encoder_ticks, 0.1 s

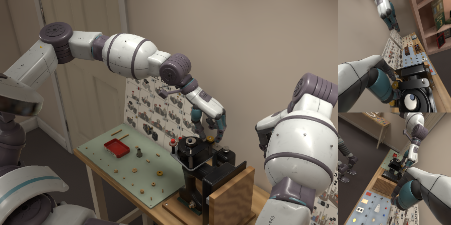R joints 126 66 -77 90 117 -94 -53, 675 -410 1179, -2 -16 -99, 11 98 -17, 0, tips 21 49 152, 25 66 155, 9 55 85. L joints 133 27 -100 98 101 -45 2, 717 -130 1087, 2 -6 -100, -37 93 -7, 16, tips 21 -33 153, 23 -83 155, 9 -54 93. Torso joints 425. Base. Camera -111 -909 1948, 54 63 -56, 75 -67 -4
3484,2799,1168,3076,3376,975,1444,0,21,49,152,25,66,155,9,55,85,3557,2359,914,3168,3202,1540,2069,16,21,-33,153,23,-83,155,9,-54,93,425,0,0,2048

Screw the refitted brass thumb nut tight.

3485,2799,1169,3076,3376,975,1445,0,21,51,152,26,63,154,9,54,86,3559,2359,913,3168,3201,1541,2072,16,21,-33,153,23,-83,154,9,-54,93,425,0,0,2048
